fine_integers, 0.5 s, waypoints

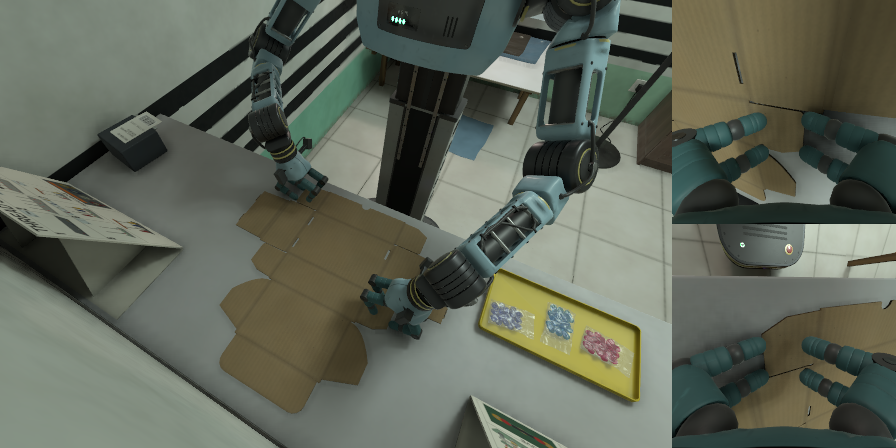R 361 -147 2, 0 37 -93, -1 93 37, 30, tips 19 -23 109, 19 23 109, -19 23 109, -19 -23 109. L 548 147 4, 10 -38 -92, 3 93 -37, 29, tips 20 22 109, 19 -23 109, -19 -23 109, -19 23 109. Base. Camera 792 179 653, -50 -28 -82, -48 88 -1
36134,-14704,156,-114,30845,5865,3011,1858,-2307,10937,1857,2324,10913,-1857,2325,10913,-1857,-2333,10936,54764,14729,381,219,29848,-5825,2909,2006,2248,10863,1857,-2281,10908,-1857,-2281,10909,-1857,2326,10892,0,0,0

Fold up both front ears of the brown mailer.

35611,-15805,193,-242,30851,6013,3171,1858,-2466,11123,1857,2285,10942,-1857,2285,10942,-1857,-2454,11032,48203,15942,2778,100,30174,-5903,3147,1903,2400,10970,1857,-2268,10850,-1857,-2268,10850,-1857,2332,10883,-2,24,9
